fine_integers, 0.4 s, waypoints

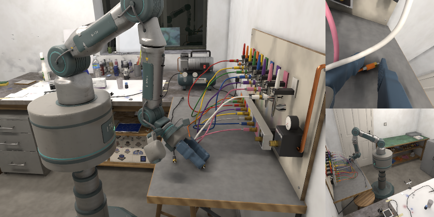R 562 -224 874, 74 -42 -53, -40 -90 16, 38. Base. Camera 543 -916 1363, -14 91 -38, 99 13 -4
56246,-22351,87397,24522,-4093,12975,3786,0,0,0

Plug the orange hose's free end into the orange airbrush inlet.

55709,-22034,86856,24537,-4070,12857,2492,16,4,-2
